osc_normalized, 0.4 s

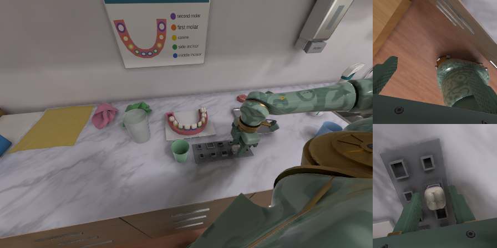R 287 -415 46, 0 0 -100, -87 49 0, 41. L 406 336 56, 0 0 -100, 0 -100 0, 110. Base. Head -38 45. Camera 159 -50 507, 56 -43 -71, -61 -79 0

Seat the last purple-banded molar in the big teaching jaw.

[0.002, 0.001, -0.017, 0.000, 0.000, 0.000, 0.25, 0.000, 0.000, 0.000, 0.000, 0.000, 0.000, -1.00, 0.000, 0.000, 0.000, 0.000, 0.000]
